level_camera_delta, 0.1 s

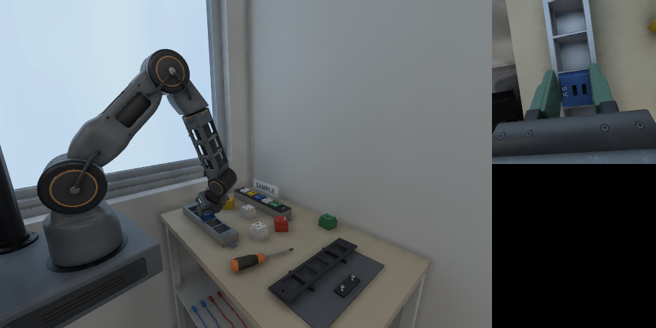R -156 374 769, -41 75 51, 79 1 62, 37. Base. Camera 438, -1 26 97, 100 2 0

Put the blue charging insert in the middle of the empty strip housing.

R500507500500500500464 B500500500
